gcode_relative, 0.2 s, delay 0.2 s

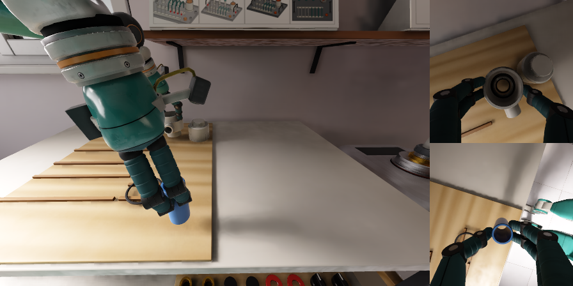R 347 61 113, 7 -20 -98, -93 -36 0, 25, tips 0 -21 145, 12 20 146, -12 21 146. L 682 161 107, 38 -15 -91, -40 -92 -1, 59, tips 0 42 145, 12 -34 146, -12 -34 147. Base. Head 0 30. Camera 198 1 269, 87 0 -50, 0 -100 0

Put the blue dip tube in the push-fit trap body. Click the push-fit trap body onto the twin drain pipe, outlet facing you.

T1 G91 G1 X24.5 Y-25.7 Z30.9 A0.0 B0.0 C0.0 S9.5
T2 G91 G1 X-29.8 Y-10.8 Z21.2 A0.0 B0.0 C0.0 S44.8
